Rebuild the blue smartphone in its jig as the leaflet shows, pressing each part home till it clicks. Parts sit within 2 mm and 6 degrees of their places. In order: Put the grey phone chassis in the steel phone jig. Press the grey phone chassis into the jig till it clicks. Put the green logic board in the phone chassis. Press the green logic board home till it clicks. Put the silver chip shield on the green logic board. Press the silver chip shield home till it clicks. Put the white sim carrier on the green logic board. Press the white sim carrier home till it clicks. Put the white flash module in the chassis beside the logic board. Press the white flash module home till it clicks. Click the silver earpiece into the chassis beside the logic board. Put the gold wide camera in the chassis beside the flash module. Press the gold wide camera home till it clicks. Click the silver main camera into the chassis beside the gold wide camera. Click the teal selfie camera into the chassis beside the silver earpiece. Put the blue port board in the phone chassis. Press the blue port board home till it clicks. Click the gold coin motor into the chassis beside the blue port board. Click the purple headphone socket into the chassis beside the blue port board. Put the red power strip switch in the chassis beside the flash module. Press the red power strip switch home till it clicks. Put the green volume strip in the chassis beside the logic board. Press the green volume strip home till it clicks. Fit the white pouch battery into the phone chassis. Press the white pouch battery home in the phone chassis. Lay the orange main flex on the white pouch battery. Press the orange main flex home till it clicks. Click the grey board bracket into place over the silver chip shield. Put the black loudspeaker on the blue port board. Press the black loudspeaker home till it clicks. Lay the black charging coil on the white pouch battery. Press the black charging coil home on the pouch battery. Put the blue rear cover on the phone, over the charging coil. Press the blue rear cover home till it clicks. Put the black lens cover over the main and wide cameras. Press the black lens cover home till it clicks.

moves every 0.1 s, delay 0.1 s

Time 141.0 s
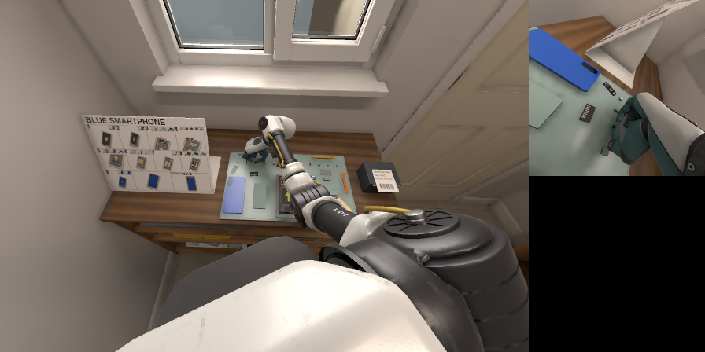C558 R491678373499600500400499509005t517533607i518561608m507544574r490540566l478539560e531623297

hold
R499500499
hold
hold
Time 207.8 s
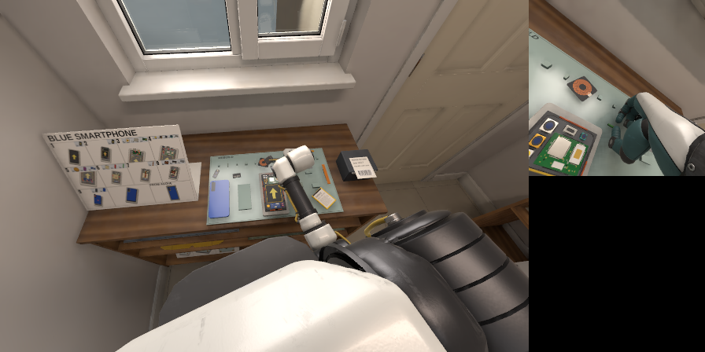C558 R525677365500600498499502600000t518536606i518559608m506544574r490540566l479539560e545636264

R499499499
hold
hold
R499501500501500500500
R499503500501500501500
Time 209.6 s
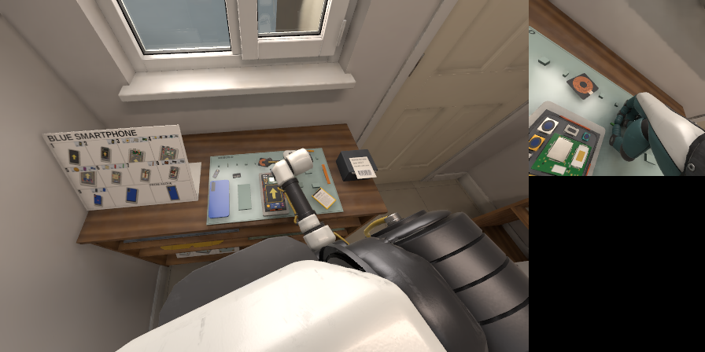C558 R525680365500600499499501600000t518539607i519553608m506544574r490540566l479539560e545636264

R499499500t500502498i500498498m500500499r500500498l500500498
Rm500500497r500500497
Rt500503498i500497498l501500497
Ri501496498m500500497r500500497
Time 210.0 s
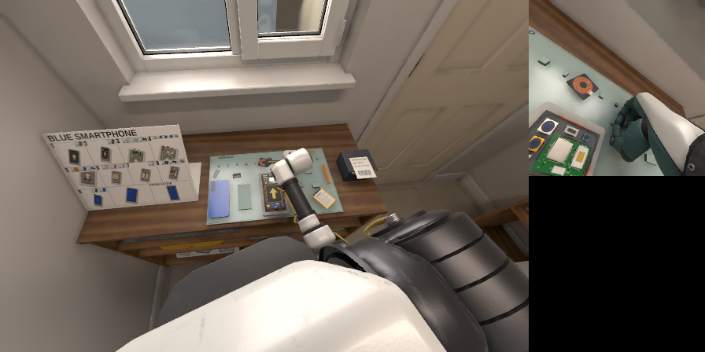C558 R525680365500600499499501600000t518539606i519553608m506544572r490540564l479539558e545636264

Rm500500497r500500497l501501497
R500497499m500500497r500500497
R500496499m500500497r500501498
R500494499m500500497r500501498l500501498
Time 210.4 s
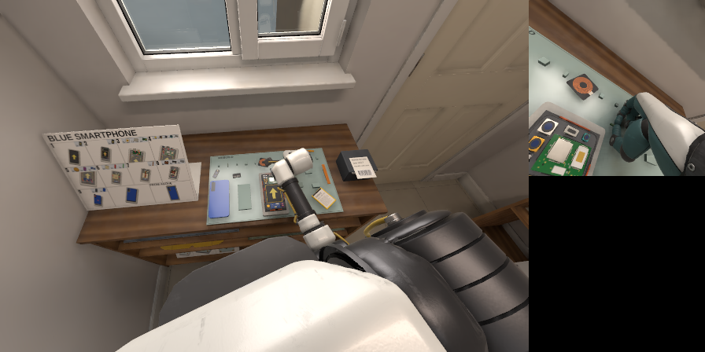C558 R525680365500600499499501600000t518539606i519553608m506544568r490540560l479540555e545636264

R499492500
R499491500
R499493500
hold
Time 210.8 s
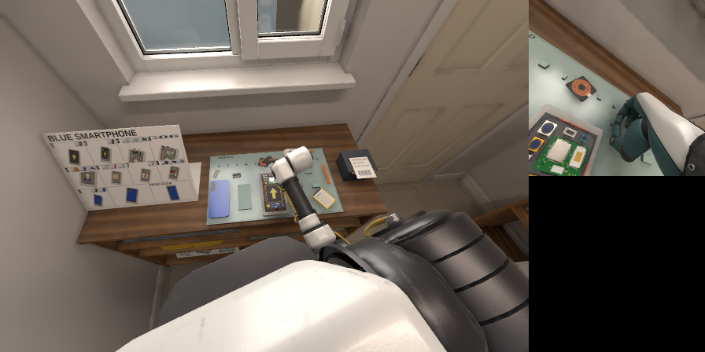C558 R525678366500600499499501600000t518539606i519553608m506544566r490541559l479541553e545636264

hold
hold
R499492497500497500500
R498487495500494500500
R497484493500489500500
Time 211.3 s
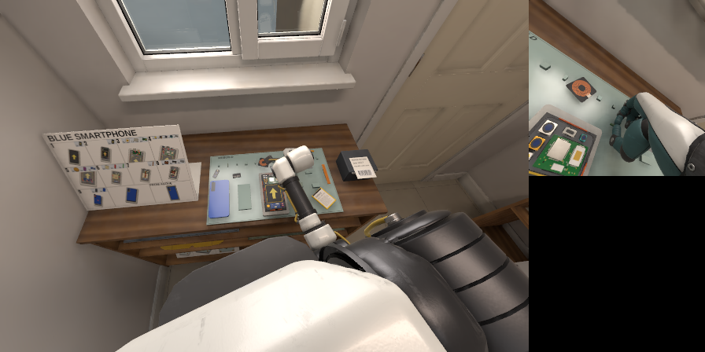C558 R525675365500600499496501600000t518539606i519553608m506544566r490541559l479541553e546636264

R497486491500485500500
R497489489500481500500
R496491487500480500500
R496493487500479500500
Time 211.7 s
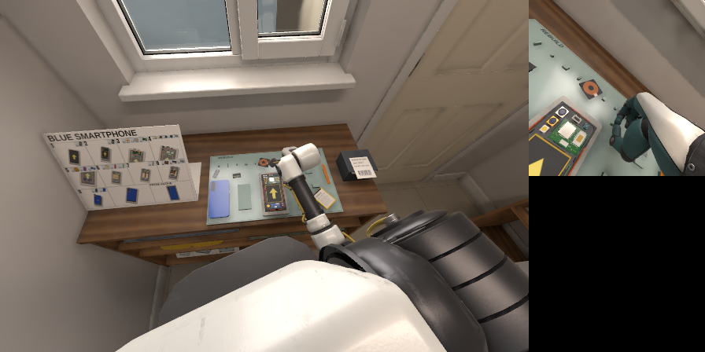C558 R524671361500600499474501596000t518539606i519553608m506544566r490541559l479541553e552636263

R496495487500479500500
R496497488499479500500
R496498488499480500500
R496499487499480500500
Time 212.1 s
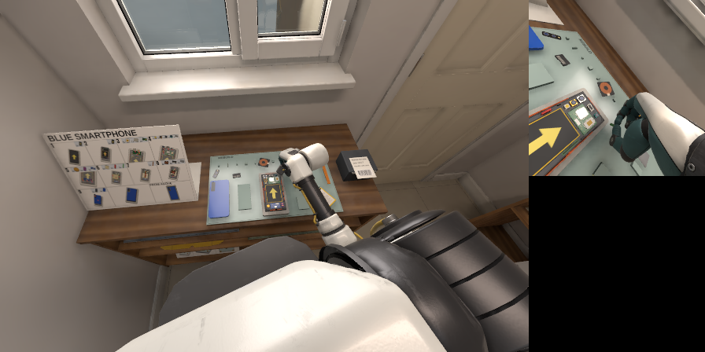C558 R522670357501600499449501586000t518539606i519553608m506544566r490541559l479541553e559635262

R496499487500479500500
R495498488500479501500
R495498488500479501500
R496498488500480500500
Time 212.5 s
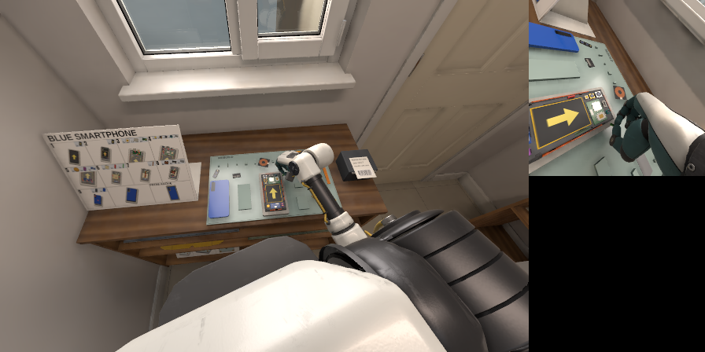C558 R521670352501600499427501569000t518539606i519553608m506544566r490541559l479541553e565633263

R496499487500479500500
R496499487500479500500
R496499487499479500500
R496499488499480500500
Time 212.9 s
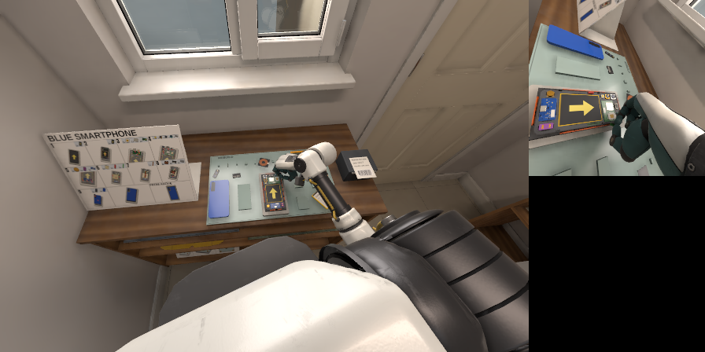C558 R520670347501600499411502546000t518539606i519553608m506544566r490541559l479541553e569631265

R495499488499480500500
R495499488500480500500
R496499488500480500500
R496499488500480501500
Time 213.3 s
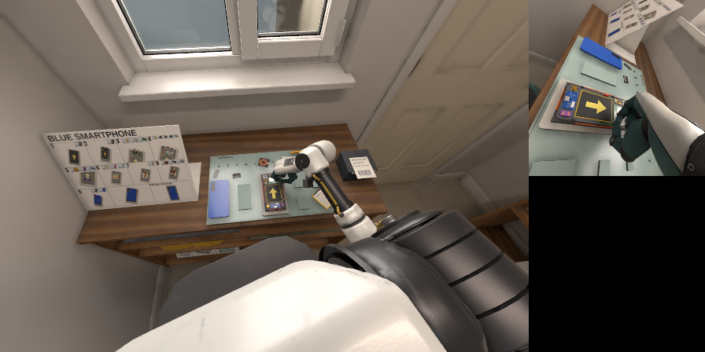C558 R518671343502600500402502522000t518539606i519553608m506544566r490541559l479541553e570630267

R496500489500481500500
R496501491500485500500
R497503493499489500500
R498504496499494500500
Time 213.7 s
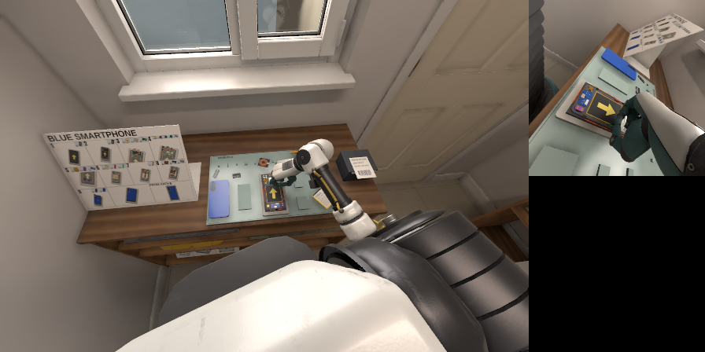C558 R517671339501600500400501501000t518539606i519553608m506544566r490541559l479541553e569630269

R499503498
hold
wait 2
R499501500
R498502501501500500500
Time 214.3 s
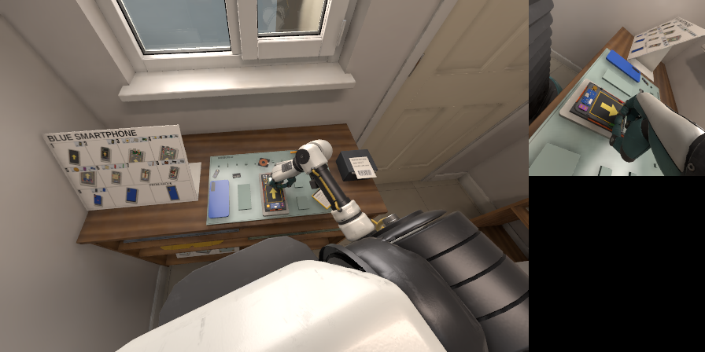C558 R517672339501600499400501499000t518539606i519553608m506544566r490541559l479541553e568630269

R498503501
R499502500
hold
R499500499
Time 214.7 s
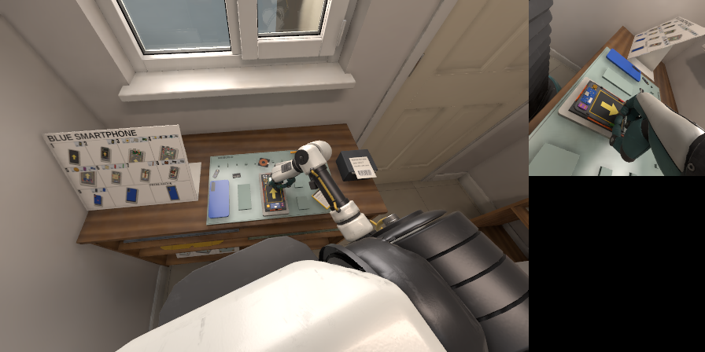C558 R517674339501600500400501499000t518539606i519553608m506544566r490541559l479541553e567631269

hold
R499499500
hold
hold
hold
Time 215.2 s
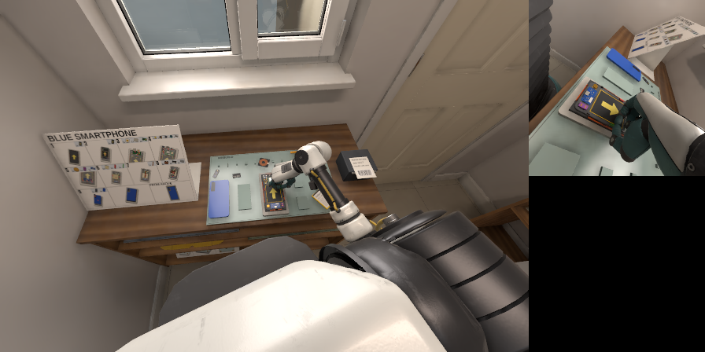C558 R517674339501600500400501499000t518539606i519553608m506544566r490541559l479541553e567631269

Rt500502499i500498499
Rt499500500i500499500
Rt500498500i500502500
Rt500497500i500503500
Rt501498500i500504500m500500501r500500501l500500501
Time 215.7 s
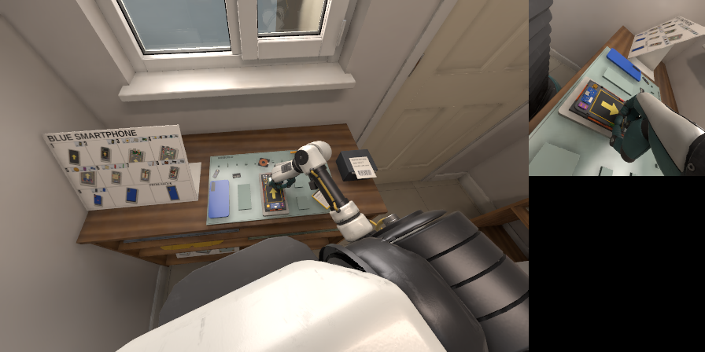C558 R517674339501600500400501499000t517538606i519554608m506544566r490541559l479541553e567631269

Rt500499500i499503500m500500504r500499504l500498502
Rm500500506l500498503
R500498499m500500506r500500504l500498503
Rm500499503r500501503l501499502
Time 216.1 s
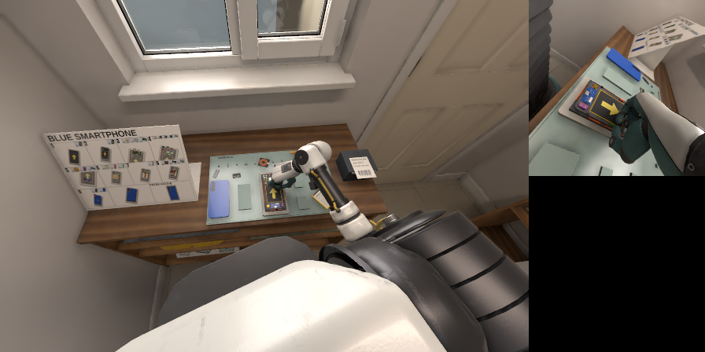C558 R517674339501600500400501499000t518537606i518558608m506543572r491540563l478539556e567631269

R500496499m500500502r500500502l501500502
R501495501r500500502
R504495504m500501501l500500501
R505496505500501501500l500500501
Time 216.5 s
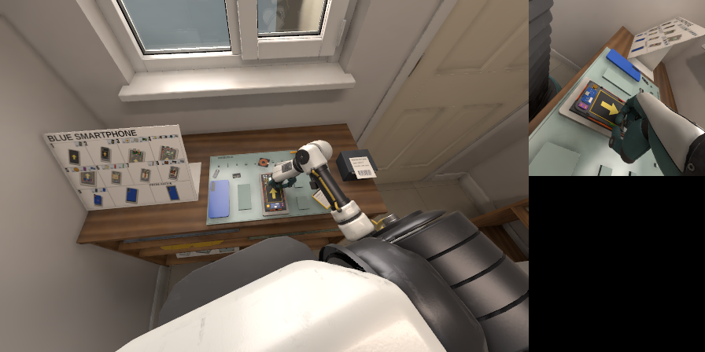C558 R518673340501600500400501499000t517536606i518558608m507543573r491540566l479539558e568630269

R504498505l500500501
R502499502500500501500
hold
R500498500
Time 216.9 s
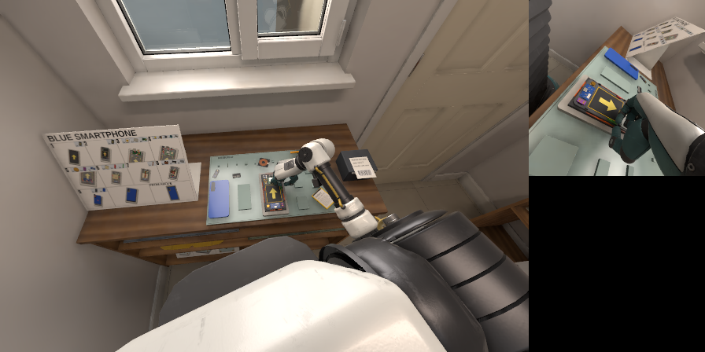C558 R519673341500600500400500499000t517536606i518558608m507544574r491540566l479539559e570629270

hold
hold
R500499496
R501499493
R501501493
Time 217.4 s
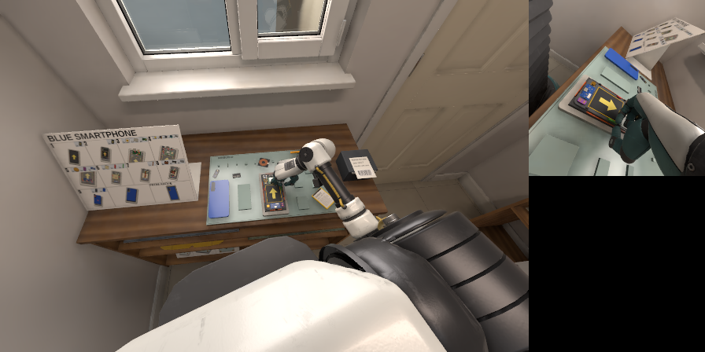C558 R520673340500600500400500499000t517536606i518558608m507544574r491540566l479539559e571629270

R500502496
R499503498
R499503499
hold
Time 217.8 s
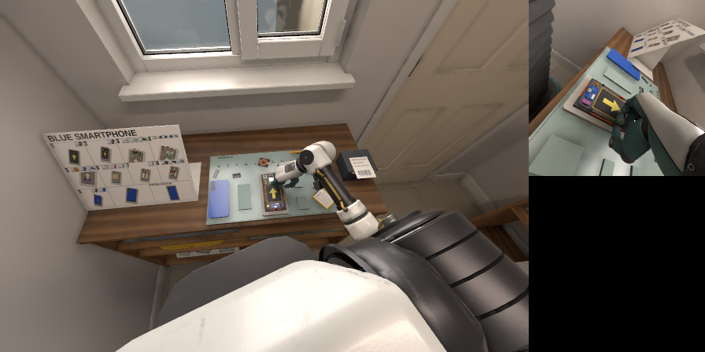C558 R520674339500600500400500499000t517536606i518557608m507544574r491540566l479539559e571629269

hold
R499501499
hold
hold
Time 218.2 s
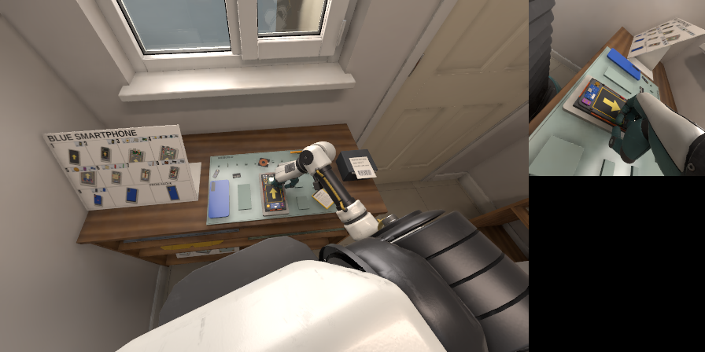C558 R519674339500600500400500499000t517536606i519557607m507544574r491540566l479539559e571629269

hold
Ri500501502
R502497499499499500500t499488500i498515501
R504490498499498500500t498477504i496531504
R511486497500494500500t497480507i496536506
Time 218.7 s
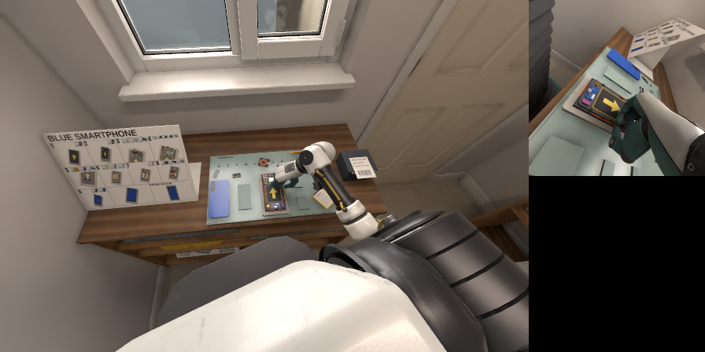C558 R520674339500600500400500498008t517531607i518564608m507544574r491540566l479539559e573628269

R519486494500489500500t497485506i498519505
R527491493500485500500i500500502
R530495492500484500500i500492501
R530497492500483500500
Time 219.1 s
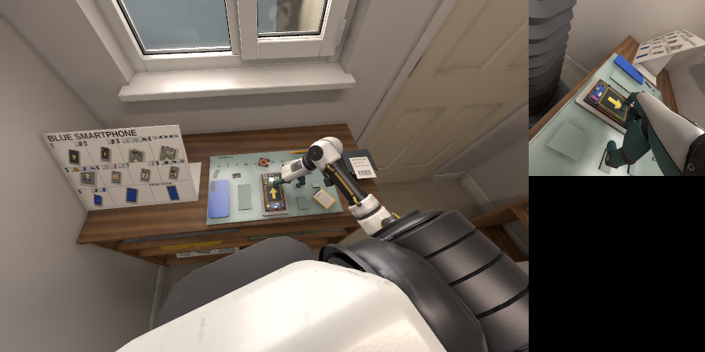C558 R528670337500600500401500484039t514511613i515587614m507544574r491540566l479539559e584621272

R529498492500483500500t501500500i500497500
R529498492500483500500
R530499492499484500500
R530499492499484500500
